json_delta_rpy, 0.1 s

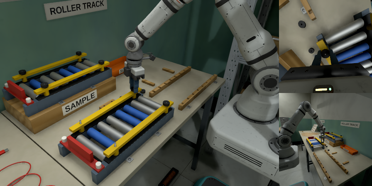R 541 197 104, 0 0 -100, -94 34 0, 27. Base. Camera -51 850 622, 55 -65 -52, -75 -66 2

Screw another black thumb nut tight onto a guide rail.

{"arm": {"rotation": {"roll": -0.2, "pitch": -0.1, "yaw": -4.7}, "grip": 0.17}}
